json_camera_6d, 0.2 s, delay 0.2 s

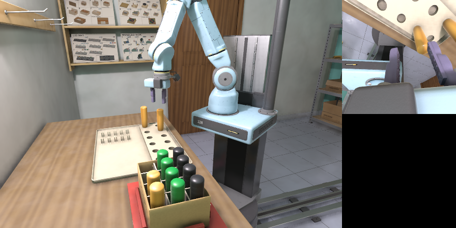R -35 -57 892, 2 95 31, -88 -14 46, 41. Camera 427, -2 -94 -33
{"arm": {"position": [-0.035, -0.057, 0.892], "rotation": [-0.482, 0.281, -0.830, -0.876, -0.137, 0.463], "gripper": 0.041}}

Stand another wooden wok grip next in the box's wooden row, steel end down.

{"arm": {"position": [-0.035, -0.050, 0.955], "rotation": [-0.481, 0.289, -0.828, -0.877, -0.141, 0.460], "gripper": 0.041}}
